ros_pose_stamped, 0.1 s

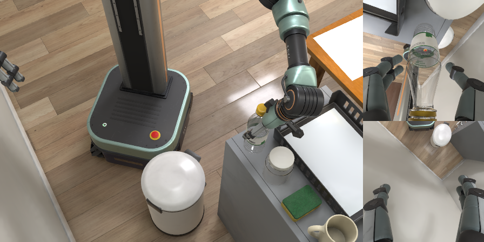R 615 14 1280, 0 0 -100, 0 100 0, 126, tips 0 -75 146, 12 74 147, -12 74 147. L 346 538 853, -20 -36 -91, 87 -50 0, 83, tips 0 52 146, 12 -48 147, -12 -48 147. Camera 972 512 1890, -49 -16 -86, -25 97 -4
right_pose: {position: {x: 0.6148, y: 0.0138, z: 1.2804}, orientation: {x: 0.000, y: -1.000, z: 0.001, w: 0.001}}
right_gripper: {position: 0.1261}
right_thumb: {thumb_x: 0.0000, thumb_y: -0.0749, thumb_z: 0.1456}
right_index: {index_x: 0.0115, index_y: 0.0736, index_z: 0.1467}
right_middle: {middle_x: -0.0115, middle_y: 0.0736, middle_z: 0.1467}
left_pose: {position: {x: 0.3463, y: 0.5382, z: 0.8532}, orientation: {x: 0.846, y: 0.490, z: -0.181, w: 0.105}}
left_gripper: {position: 0.0829}
left_thumb: {thumb_x: 0.0000, thumb_y: 0.0524, thumb_z: 0.1459}
left_index: {index_x: 0.0115, index_y: -0.0476, index_z: 0.1467}
left_middle: {middle_x: -0.0115, middle_y: -0.0476, middle_z: 0.1467}

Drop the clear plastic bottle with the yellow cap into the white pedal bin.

right_pose: {position: {x: 0.6149, y: 0.0139, z: 1.2804}, orientation: {x: 0.000, y: -1.000, z: 0.001, w: 0.001}}
left_pose: {position: {x: 0.3464, y: 0.5383, z: 0.8532}, orientation: {x: 0.846, y: 0.490, z: -0.181, w: 0.105}}
left_gripper: {position: 0.0749}
left_thumb: {thumb_x: 0.0000, thumb_y: 0.0484, thumb_z: 0.1459}
left_index: {index_x: 0.0115, index_y: -0.0427, index_z: 0.1468}
left_middle: {middle_x: -0.0115, middle_y: -0.0427, middle_z: 0.1468}
